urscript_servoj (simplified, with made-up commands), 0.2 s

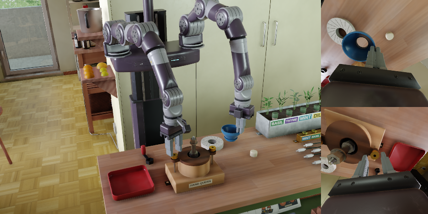R joints -14 84 -14 73 0 37 167, 555 -64 152, 0 0 -100, 45 -89 0, 38. L joints 12 55 33 76 1 17 -65, 453 274 126, -1 -1 -100, 79 62 -1, 4. Torso joints 914. Base. Camera 1555 -349 807, -89 21 -41, 25 97 -5
right: servoj([-0.2463, 1.4698, -0.2391, 1.2722, -0.0007, 0.6397, 2.9183])
right: rq_move(153)
left: servoj([0.2147, 0.9594, 0.5697, 1.3192, 0.0112, 0.3004, -1.1321])
left: rq_move(245)
set_torso([0.914])
set_base([0.000, 0.000, 0.0000])

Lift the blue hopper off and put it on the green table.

right: servoj([-0.2463, 1.4695, -0.2388, 1.2731, -0.0001, 0.6375, 2.9153])
left: servoj([0.3124, 1.0530, 0.5747, 1.2592, 0.0048, 0.2651, -1.3834])
left: rq_move(255)
set_base([0.000, 0.000, -0.0001])
